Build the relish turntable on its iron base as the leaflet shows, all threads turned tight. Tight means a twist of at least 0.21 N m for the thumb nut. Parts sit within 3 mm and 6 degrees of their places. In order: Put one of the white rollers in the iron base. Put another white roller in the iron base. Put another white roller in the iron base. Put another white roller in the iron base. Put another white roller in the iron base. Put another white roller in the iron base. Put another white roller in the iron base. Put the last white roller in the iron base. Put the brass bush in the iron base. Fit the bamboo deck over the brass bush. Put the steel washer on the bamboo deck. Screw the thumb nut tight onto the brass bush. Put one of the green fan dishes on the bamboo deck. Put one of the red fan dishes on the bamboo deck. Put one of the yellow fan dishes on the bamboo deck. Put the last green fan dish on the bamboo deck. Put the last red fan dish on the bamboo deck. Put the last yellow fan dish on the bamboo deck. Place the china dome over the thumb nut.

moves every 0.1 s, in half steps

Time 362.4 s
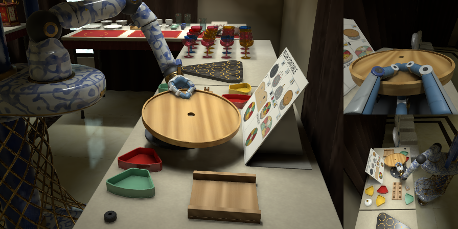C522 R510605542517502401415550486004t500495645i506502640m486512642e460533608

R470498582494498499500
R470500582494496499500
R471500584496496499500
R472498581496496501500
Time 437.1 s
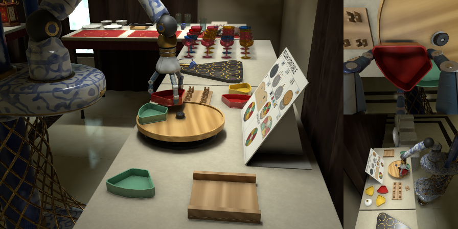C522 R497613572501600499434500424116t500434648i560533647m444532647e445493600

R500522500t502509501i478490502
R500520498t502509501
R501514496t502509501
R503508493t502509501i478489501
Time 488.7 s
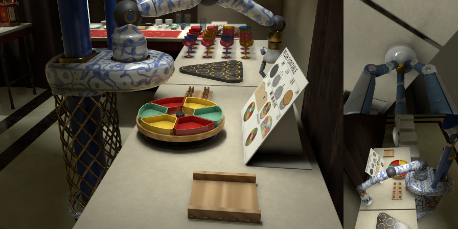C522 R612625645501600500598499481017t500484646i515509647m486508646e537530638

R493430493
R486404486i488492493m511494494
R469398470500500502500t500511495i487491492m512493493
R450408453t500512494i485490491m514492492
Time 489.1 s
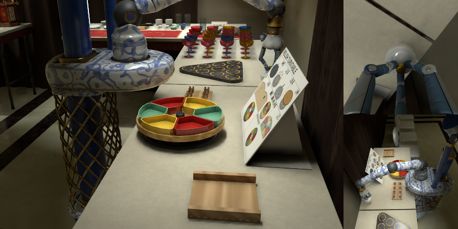C522 R608607641501600500598499481017t500484646i514509646m486508646e532514637

R435428437e451400484
R423454425i485490491e448410480
R416476420t500512494
R414490415
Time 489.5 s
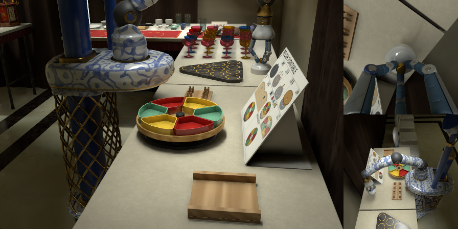C522 R592596627501600500598499481016t500484646i515508646m486507646e521493632

R412496415
R412498415
R412500417
R414500415
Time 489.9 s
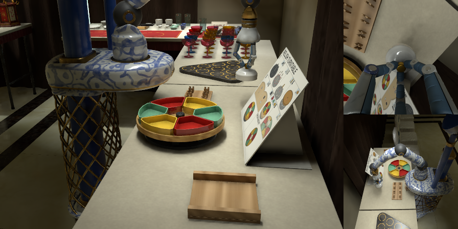C522 R576596611501600500598499481015t500485646i515508646m487507646e511482623

R414500415
R414498415
R414498416
R414498416i484491490m514494492
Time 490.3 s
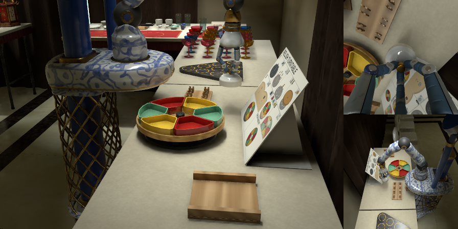C522 R554596590501600500598499481015t500485646i515508646m487507646e502475614

R414500416
R414500416
R414498416
R414498418
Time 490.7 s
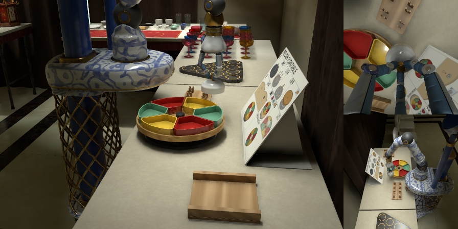C522 R535596572501600500598499481015t500485646i515507646m487507645e494471605

R416500416
R416502416
R416508418
R421516421e495508456
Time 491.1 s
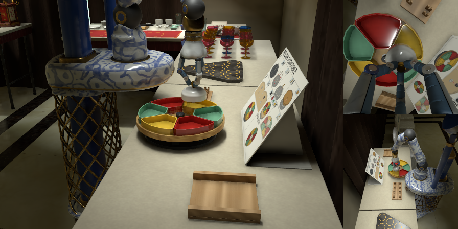C522 R518596557501600500598499481015t500485646i515507646m487507645e489470596

R435524437e505514457
R459532460e512518462
R478528479e512516472
Re506508489
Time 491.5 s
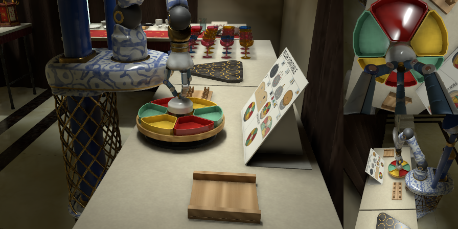C522 R506602545500600500598500481015t500485646i514507646m487507645e490473588

R500502498500500500500i483492491m514495493
hold
hold
R500498502498500498500
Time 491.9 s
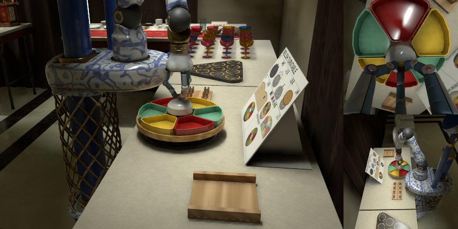C522 R506603544500600500598500481015t500485646i514508646m487507646e490473587

R501498504
R498504502
R500512502
R500518500500500498500
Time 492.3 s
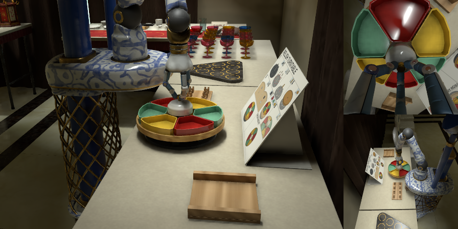C522 R506605545501600499598499481015t500485646i514508646m487507646e490473587

R500522500
R498522500500500500500
R500522500
R500516500
